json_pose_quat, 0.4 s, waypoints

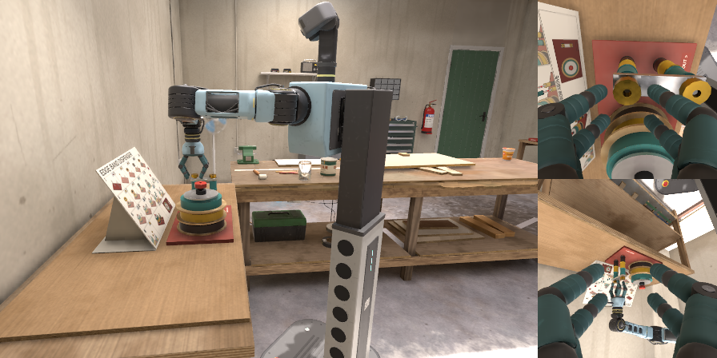R 388 -334 1166, 7 67 -74, -99 11 1, 46, tips 19 -31 131, 19 31 131, -19 30 131, -19 -31 131. L 505 203 1002, 0 0 -100, -69 -72 0, 40, tips 19 28 131, 19 -28 131, -19 -27 131, -19 27 131. Base. Camera -480 1018 1322, 58 -77 -26, -80 -60 2
{"right": {"position": [0.388, -0.334, 1.166], "rotation": [0.266, -0.622, 0.696, 0.241], "gripper": 0.046, "thumb": [0.019, -0.031, 0.131], "index": [0.019, 0.031, 0.131], "middle": [-0.019, 0.030, 0.131], "ring": [-0.019, -0.031, 0.131]}, "left": {"position": [0.505, 0.203, 1.002], "rotation": [0.002, 0.928, -0.373, -0.001], "gripper": 0.040, "thumb": [0.019, 0.028, 0.131], "index": [0.019, -0.028, 0.131], "middle": [-0.019, -0.027, 0.131], "ring": [-0.019, 0.027, 0.131]}, "base": [0.000, 0.000, 0.000]}

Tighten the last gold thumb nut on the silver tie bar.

{"right": {"middle": [-0.019, 0.030, 0.130]}, "left": {"position": [0.500, 0.186, 1.002], "rotation": [0.001, 0.994, 0.112, -0.001], "middle": [-0.019, -0.028, 0.131]}}
